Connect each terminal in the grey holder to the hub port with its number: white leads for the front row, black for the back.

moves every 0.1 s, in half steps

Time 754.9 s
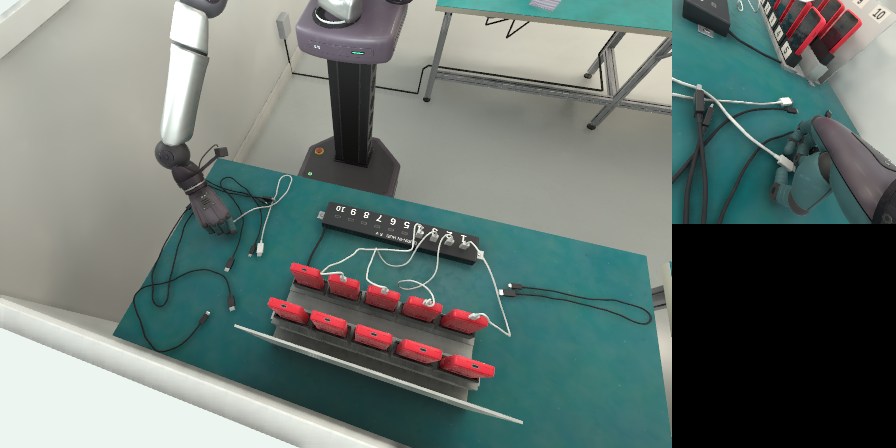C563 R413689347504600492558491419009t517530606i518565608m506543574r490540566l478539559e426580425

Rt500504501i500495500
hold
Ri500495500
Rt500503501i501495500
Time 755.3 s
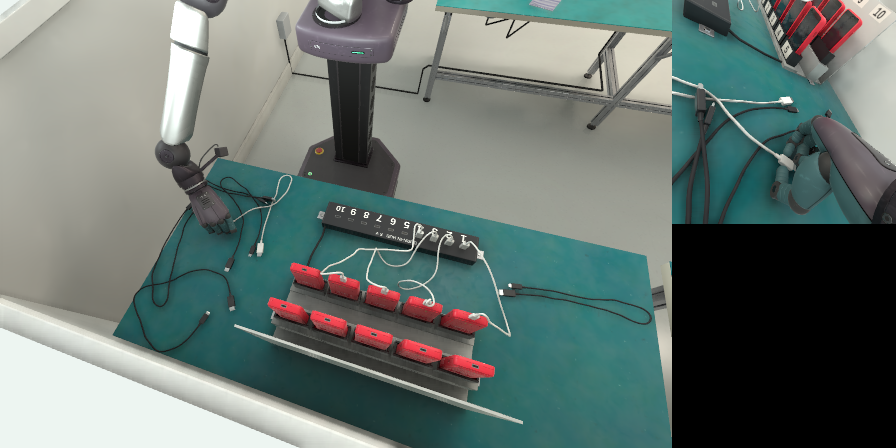C563 R413689347503600492558492419005t517532606i518561608m506543574r490540566l478539559e426580425

Ri501495500
Rt500503501i501495500
Rt500499500i500499499
Rt500501499i500497498m500500499r500501499l500500499
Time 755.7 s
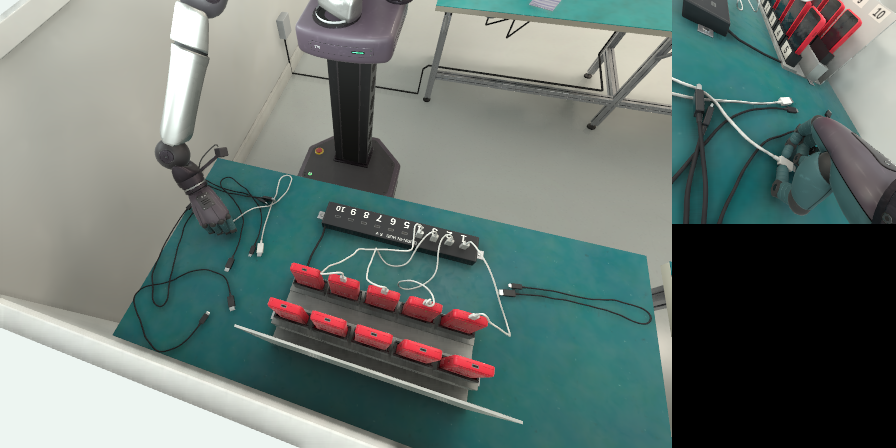C563 R413689347504600492558492419003t517533606i519558608m506543574r490540566l478539559e426580425

Rt500503499i500497498m501500497r500500497l501500497
hold
Rm500500497r500500497
Ri501496499m500500497r500500497l500500498
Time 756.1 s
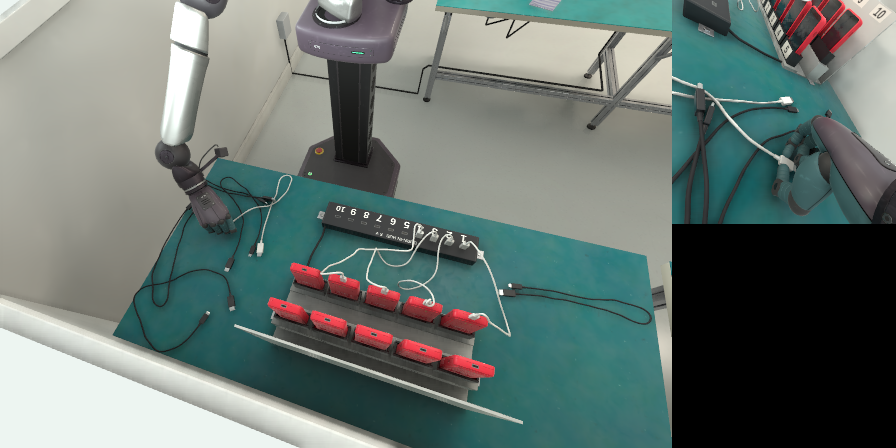C563 R413689347504600492558492419001t517534605i518558607m507543571r490540563l479539557e426580425

hold
Rm500500497r500500497l500500498
hold
R504504501m500500497r500501498l500501498
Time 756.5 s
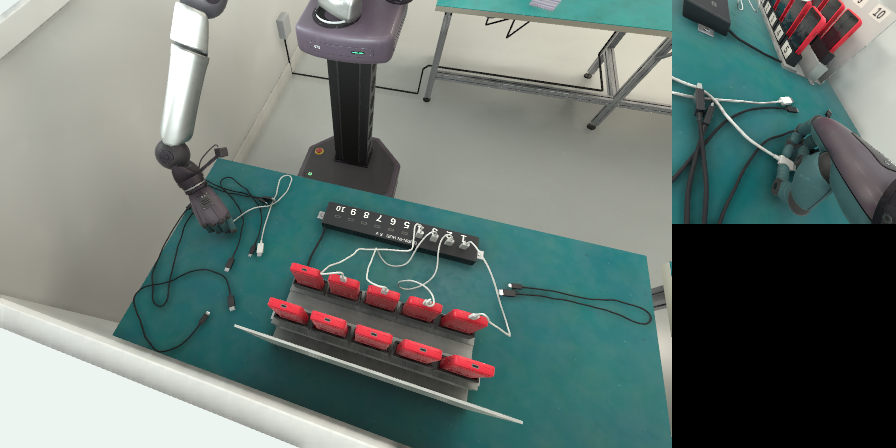C563 R413689347504600492558491419001t518534605i519558608m506543567r490540559l479539554e426580425

R504494501
R504484501e508486496
R504474501m500501499r500501499l500501499
R502464501
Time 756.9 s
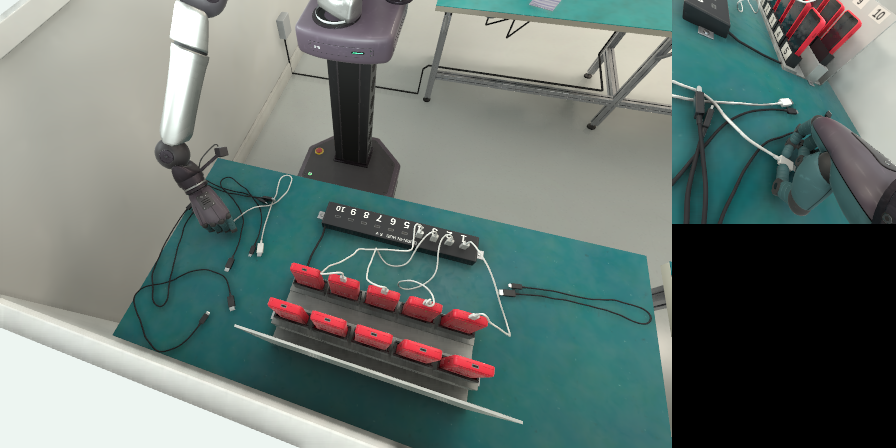C563 R414688347504600492558491419001t517534606i519558608m507544565r490541558l478541553e427578425

R500458503
R502458501
R502468501
R502480501
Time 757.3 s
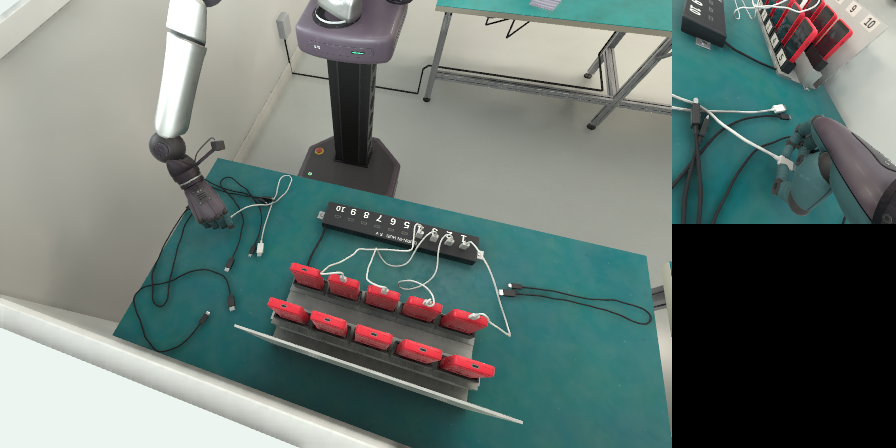C563 R414682347504600492558491419002t518534606i519558608m506544564r490541558l478541552e428574426

hold
hold
hold
hold
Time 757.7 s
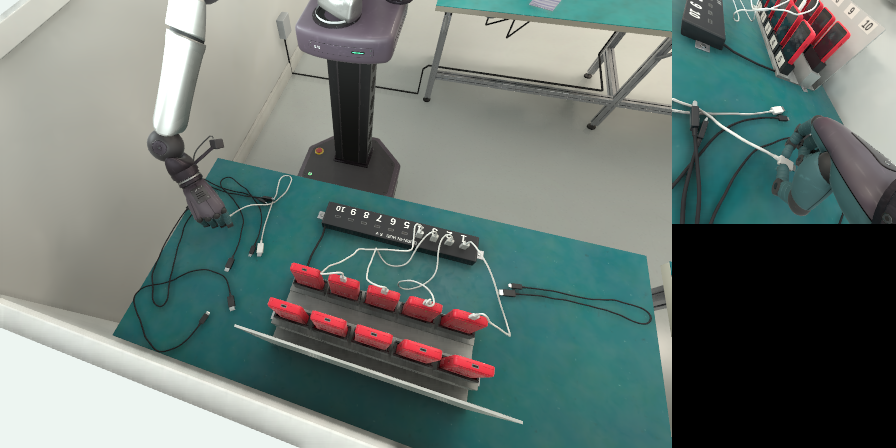C563 R414681347504600492558491419002t518534606i519558608m506544564r490541558l478541552e428573426

R507472510500510500500t501504498i501494497r499501500
R513446519501520498500t501508496i501491494
R519430524503534500500i501490494m500501499r500501499
R522430521504544498500t501510495i502489494l500500499
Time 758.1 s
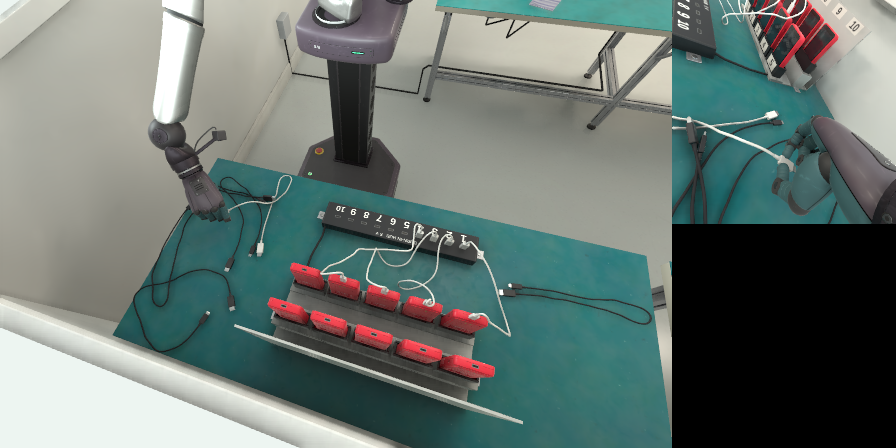C563 R415674349503600492549492413001t518535605i518557608m506545564r490542557l478541552e429566429

R524438515505550496500t501509496
R526442509505552496500m500500499r500501499
R529444504505554494500
R532444501505554494500
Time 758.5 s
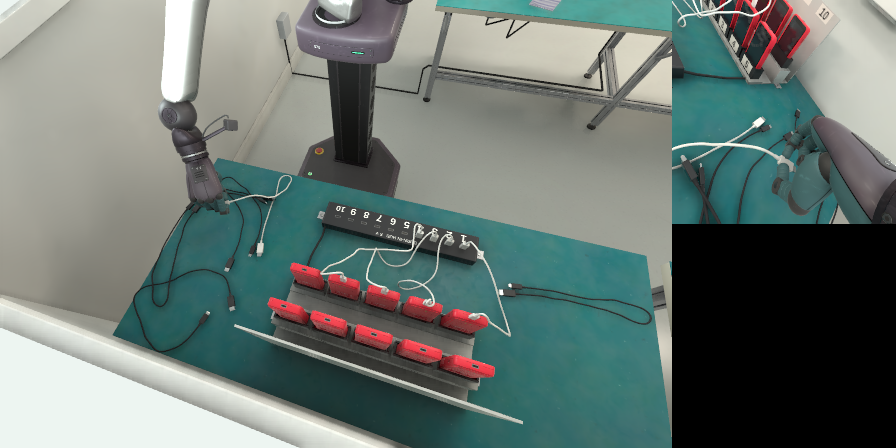C563 R419666350504600494524493403001t518535605i518557608m506545563r490543556l478541551e434553433

R533446499504554491500
R532446497504554491500
R535448493504552488500
R536450492504552488500e569448491
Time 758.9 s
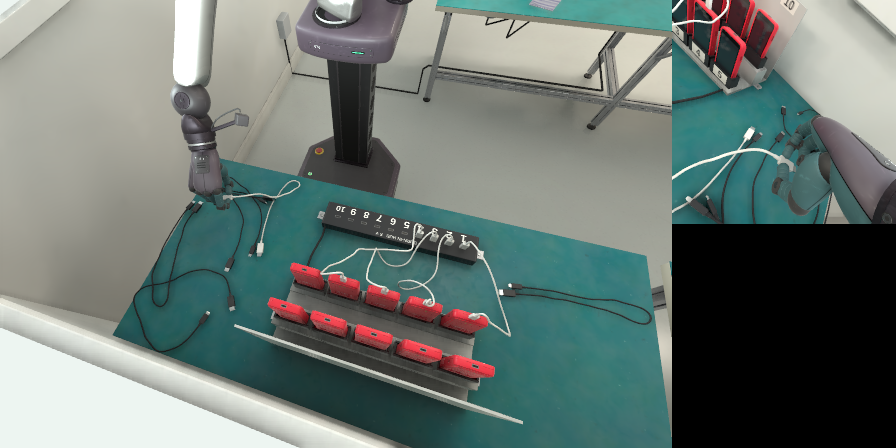C563 R424658349508600495496495400001t518535605i518557608m507545563r490543556l478541551e442544434

R537452490501552486500e571454488
R537454487501552486500e573458489
R538456486497550483500e570464489
R537458483497550480500e567468490
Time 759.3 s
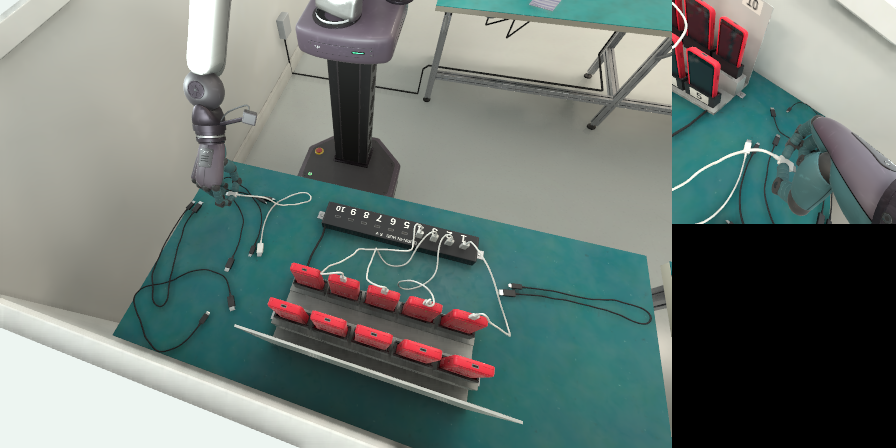C563 R430651347514599492469497405001t518535605i518557608m507545563r490543556l478541551e452537433

R537460483495550479500e562472491
R537462483494550478500e558474493
R537464483489548477500e546478499
R537468483487548478500e532482504
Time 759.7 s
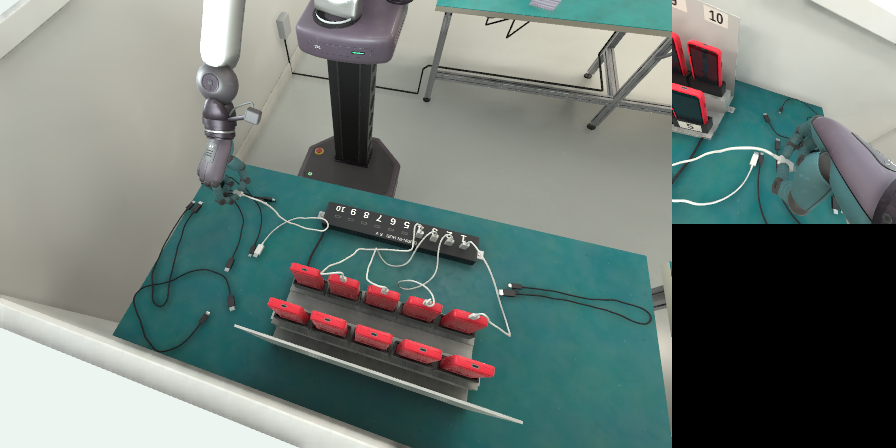C563 R436646344523596484445499416001t518535605i518557608m507545563r490543556l478541551e461533432

R536470482485546477500e496488519
R537474483485546477500e455498534
R536476482482546477500e425510544
R536474482479544477500e419518542
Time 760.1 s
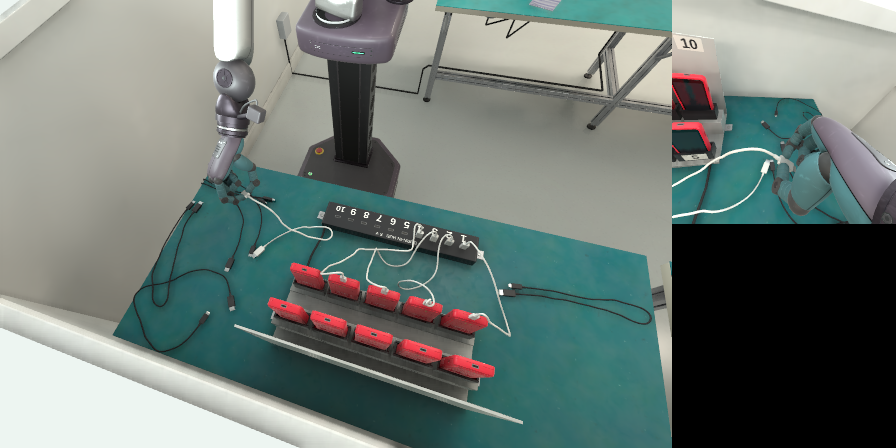C563 R442642340528591470426500432001t518535605i518557608m507545563r490543556l478541551e457532436

R535474479475544479500
R535474479474542478500
R537476477471542479500
R535478479470542480500
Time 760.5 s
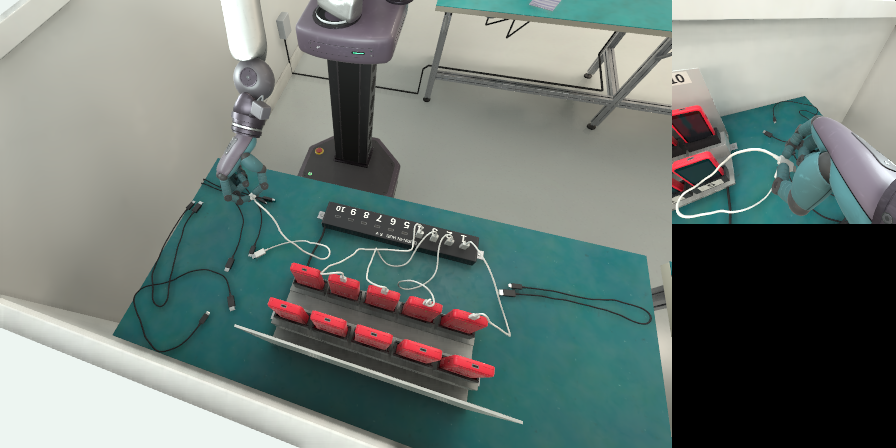C563 R447638336529583452413501450001t518535605i518557608m507545563r490543556l478541551e448535440

R535482479469542482500
R535484479467542483500
R537486477465540484500
R538488478463540486500
